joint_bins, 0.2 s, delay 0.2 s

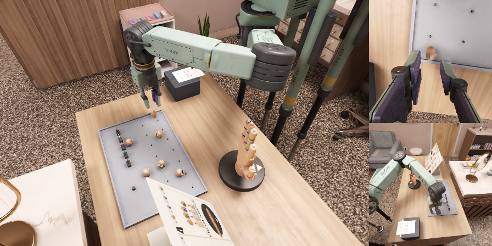R joints -58 107 83 119 73 88 23, 638 -26 86, 0 1 -100, 100 9 0, 25. Torso joints 611. Base. Camera 815 594 658, -30 -61 -74, -88 47 -3

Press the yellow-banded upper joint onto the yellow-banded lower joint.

129 125 135 130 135 124 127 54 128 128 128 128
